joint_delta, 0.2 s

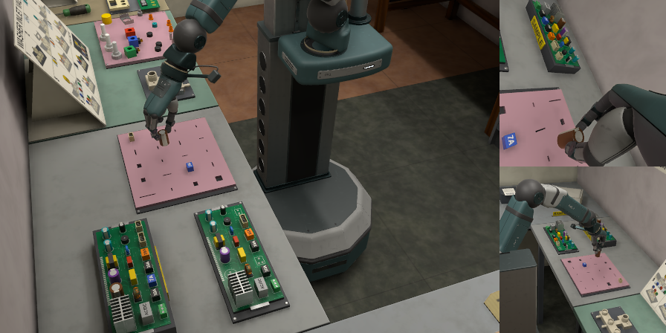R joints 66 26 102 15 -10, 311 -543 119, -9 -5 -99, 52 -85 0, 9, tips 16 29 124, 16 63 125, 7 44 65. Torso joints 541. Base. Camera 1323 -669 909, -70 24 -67, 33 94 0

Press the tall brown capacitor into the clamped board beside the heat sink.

R442537438528564491t501511497i501490496m500500498 B500500500
